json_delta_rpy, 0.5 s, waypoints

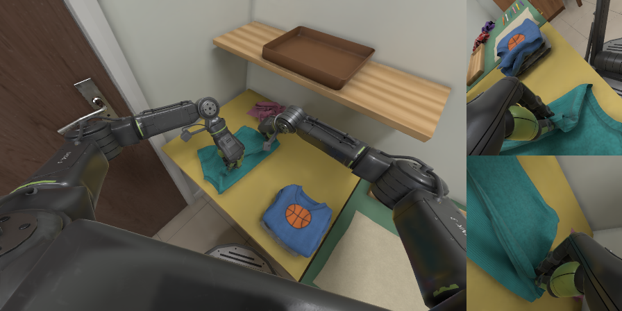R 593 -12 38, 24 -29 -93, 52 84 -13, 0, tips 14 39 125, 21 50 126, 4 48 126, -12 47 122, -28 49 109. L 414 116 53, -1 0 -100, 48 88 -1, 0, tips 15 -39 126, 22 -52 126, 4 -52 126, -12 -47 122, -28 -49 109. Base. Head 14 55. Camera 93 19 602, 55 14 -82, 25 -97 0

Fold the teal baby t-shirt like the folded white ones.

{"right": {"position": {"x": 3.1, "y": 6.9, "z": -4.5}, "rotation": {"roll": -1.9, "pitch": 3.1, "yaw": -0.9}, "thumb": {"thumb_x": 3.0, "thumb_y": 21.6, "thumb_z": -8.2}, "index": {"index_x": -1.4, "index_y": -12.6, "index_z": -5.2}, "middle": {"middle_x": 0.8, "middle_y": -5.7, "middle_z": -2.7}, "ring": {"ring_x": 0.0, "ring_y": -0.1, "ring_z": 0.0}, "little": {"little_x": 0.1, "little_y": 0.4, "little_z": 0.0}}, "left": {"position": {"x": -4.2, "y": -12.8, "z": -6.0}, "rotation": {"roll": -0.3, "pitch": 0.2, "yaw": 0.2}, "thumb": {"thumb_x": 1.7, "thumb_y": -23.2, "thumb_z": -8.8}, "index": {"index_x": -2.3, "index_y": 13.0, "index_z": -5.7}, "middle": {"middle_x": -0.2, "middle_y": 4.9, "middle_z": -2.6}, "ring": {"ring_x": 0.1, "ring_y": -1.0, "ring_z": -0.1}, "little": {"little_x": 0.1, "little_y": -0.7, "little_z": 0.0}}, "base": {"forward": -0.3, "left": 0.2, "turn_left": 0.0}, "head": {"pan": -0.1, "tilt": -0.1}}
